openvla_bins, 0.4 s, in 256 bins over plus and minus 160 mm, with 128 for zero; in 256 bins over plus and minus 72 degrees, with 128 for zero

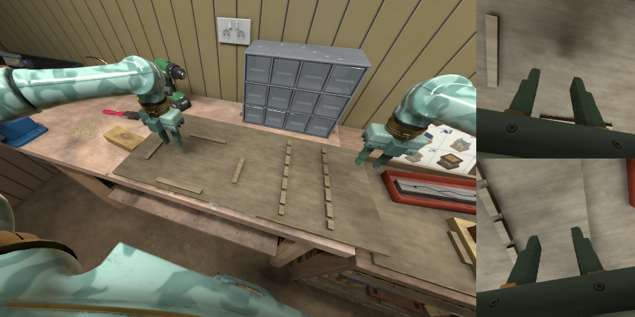R 392 12 480, 0 64 77, 96 22 -18, 38. L -219 -56 531, 1 64 77, 95 22 -20, 38. Base. Head 17 50. Camera 524, 0 -64 -77

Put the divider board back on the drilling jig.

128 128 128 128 128 128 89 128 128 128 128 128 128 89 128 164 128 128 128
